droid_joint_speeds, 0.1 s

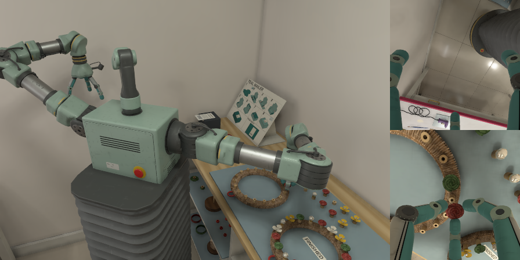R joints 97 99 -105 114 -125 100 -73, 286 -541 909, 0 -1 -100, -53 -84 0, 27, tips 0 -21 146, 19 11 146, -19 11 146. L joints 16 123 9 122 -87 115 -97, 264 399 1198, 0 0 -100, 0 -100 0, 142, tips 0 82 147, 71 -41 147, -71 -41 147. Torso joints 370. Base. Camera -695 -488 1657, 83 30 -48, 34 -94 -1

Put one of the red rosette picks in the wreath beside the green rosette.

[-0.01, 0.01, 0.00, 0.08, -0.01, -0.01, 0.07, 0.91, 0.000, 0.000, 0.000, 0.000, 0.000, 0.000, 0.000, 0.000, 0.000, 0.00, 0.00, 0.00, 0.00, 0.00, 0.00, 0.00, 0.00, 0.000, 0.000, 0.000, 0.000, 0.000, 0.000, 0.000, 0.000, 0.000, 0.000, 0.000, 0.000, 0.00]
